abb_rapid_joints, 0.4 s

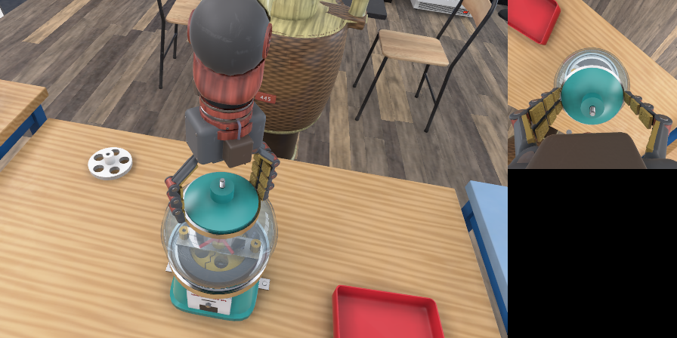R joints -3 32 24 72 0 51 -41, 716 35 969, 1 0 -100, 69 -72 1, 122. Torso joints 262. Base. Camera 1051 134 1422, -68 -11 -73, -26 96 9
MoveAbsJ [-2.9,31.7,24.2,72.2,-0.1,50.7,-40.6], vmax, fine, tool0;
g_MoveTo 122.5;
Set_torso [261.6];
Set_base [0.0,0.0,0.0];

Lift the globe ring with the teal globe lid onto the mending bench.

MoveAbsJ [-2.9,29.7,22.9,72.4,0.0,54.1,-40.7], vmax, fine, tool0;
g_MoveTo 116.9;
Set_base [0.0,-0.2,0.0];
